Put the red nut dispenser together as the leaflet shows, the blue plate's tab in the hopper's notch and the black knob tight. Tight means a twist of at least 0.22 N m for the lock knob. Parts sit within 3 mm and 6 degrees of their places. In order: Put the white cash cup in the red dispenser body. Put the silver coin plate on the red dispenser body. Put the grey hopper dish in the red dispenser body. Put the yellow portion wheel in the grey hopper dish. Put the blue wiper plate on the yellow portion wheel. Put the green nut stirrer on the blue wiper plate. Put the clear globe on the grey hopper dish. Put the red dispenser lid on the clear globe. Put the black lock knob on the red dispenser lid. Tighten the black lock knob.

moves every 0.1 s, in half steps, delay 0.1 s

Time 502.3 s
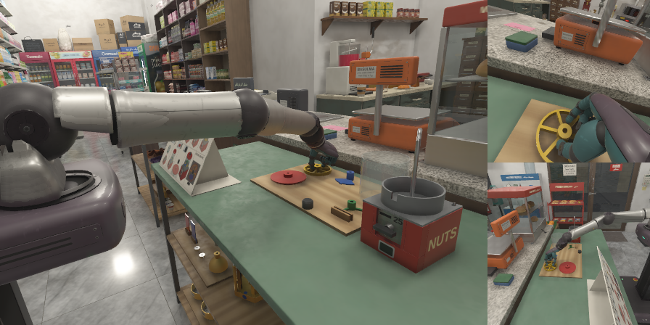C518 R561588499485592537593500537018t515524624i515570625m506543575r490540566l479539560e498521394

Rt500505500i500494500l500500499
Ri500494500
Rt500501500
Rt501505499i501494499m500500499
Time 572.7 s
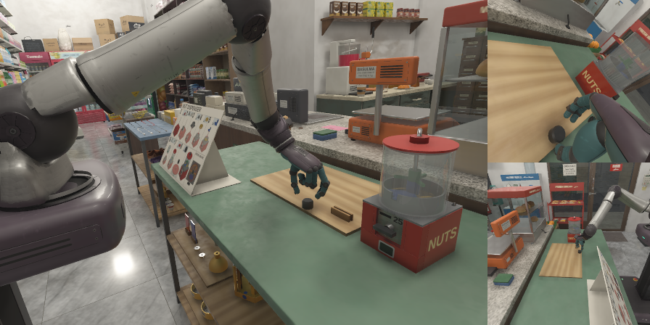C518 R538583431500600500588500452045t515517624i524577625m506577625r490541566l478539560e499478372

R498534499t500505500i500495500m500495500
R498522499
Rm500495500
Rt500504500i500496500m500495500
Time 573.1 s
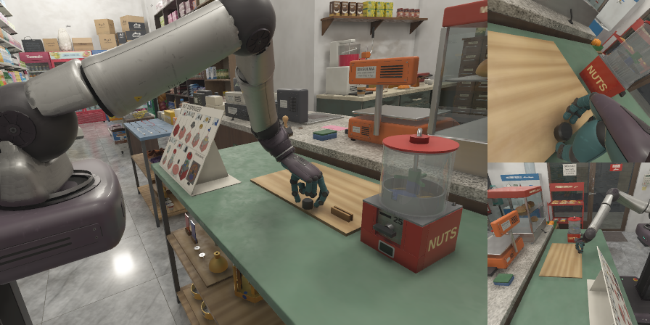C518 R538589431500600500588500452037t515521624i524573625m506573625r490541566l478539560e501482373

Rt500504500i500496500m500495500
Rt500504500i500496500m500495500
Rt500504500i500496500m500495500
Rt499500500i500495500m500499500
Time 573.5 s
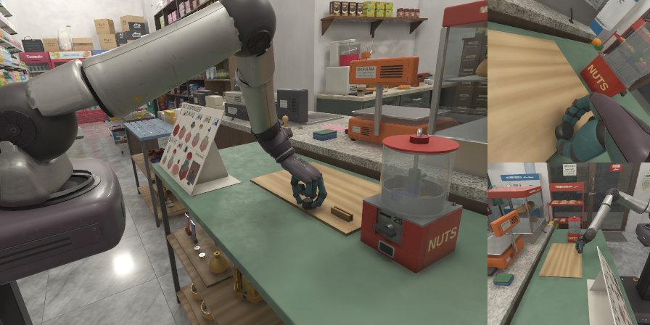C518 R538589431500600500588500452028t515525625i524568625m506567626r490541566l478539560e501482373

Rt500501500i500499500m500499500
Rt500508498i500498499m500497498r500500499l500500499
R500498497t502516496i499496498m500493497r500500497l501500497
R500488497t502519495i499493498m500492497
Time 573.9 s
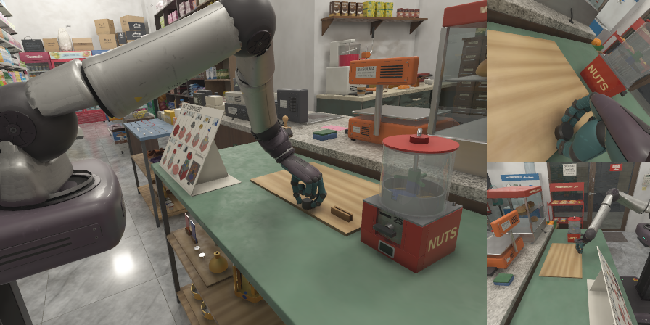C518 R538589431500600500588500452027t515525624i524567625m506566625r490541565l478539559e501482373

R500474497r500500497
R498454499i499492498m499491497r500500497l501501497
R498442499
R498438499r500500497
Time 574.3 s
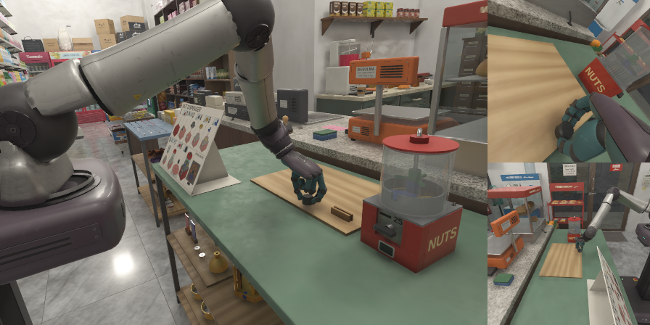C518 R538585431500600501588500452025t516527624i524567625m506566625r490541561l479540556e500480373

R500446497m500492497r500500497l500500498
R500464497
Rr500501497l500500498
hold
